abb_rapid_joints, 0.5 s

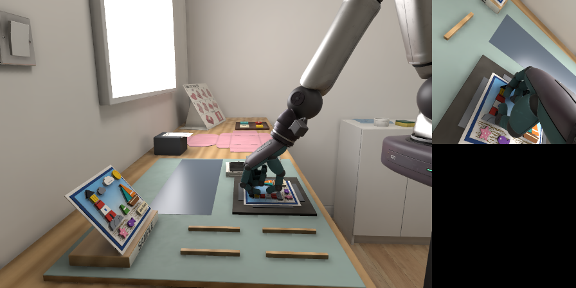R joints -1 30 -8 123 51 -3 -39, 479 -48 845, -12 4 -99, 95 -30 -13, 4, tips 17 33 106, 18 60 107, 7 43 74, -10 41 65, -21 39 59. Torso joints 655. Base. Camera 703 597 1123, -16 -96 -22, -99 17 -2
MoveAbsJ [-1.0,29.6,-8.3,123.2,50.9,-2.7,-38.9], vmax, fine, tool0;
g_MoveTo 3.9;
Set_thumb [17.2,33.0,106.0];
Set_index [18.2,60.4,106.9];
Set_middle [6.6,43.4,73.7];
Set_ring [-10.1,40.6,65.5];
Set_little [-21.3,39.3,59.2];
Set_torso [655.5];
Set_base [0.0,0.0,0.0];

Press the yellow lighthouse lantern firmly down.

MoveAbsJ [-1.3,27.9,-8.0,125.5,50.9,-3.2,-38.8], vmax, fine, tool0;
g_MoveTo 4.5;
Set_index [17.6,61.2,108.1];
Set_middle [6.5,43.4,73.8];
Set_ring [-10.2,40.8,65.5];
Set_little [-20.9,39.2,59.2];
Set_base [0.1,0.1,0.0];
